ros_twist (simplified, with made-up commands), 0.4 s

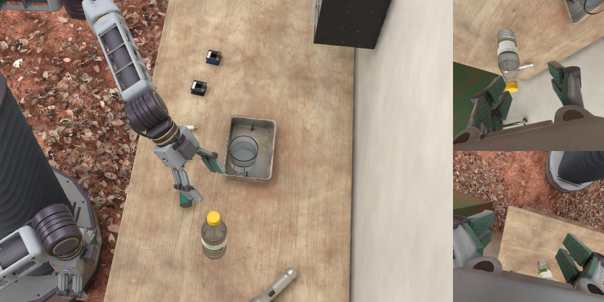R 519 -362 241, 0 0 -100, 0 100 0, 112. L 756 -119 240, 58 -31 -75, 47 88 0, 77. Camera 871 -737 1528, -5 48 -88, 99 12 1

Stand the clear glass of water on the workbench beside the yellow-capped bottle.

right_twist: {linear: {x: 0.001, y: 0.000, z: 0.000}, angular: {x: 0.00, y: 0.00, z: 0.00}}
right_gripper: {position: 0.112}
left_twist: {linear: {x: 0.042, y: 0.201, z: -0.103}, angular: {x: 0.06, y: 0.11, z: 0.30}}
left_gripper: {position: 0.106}
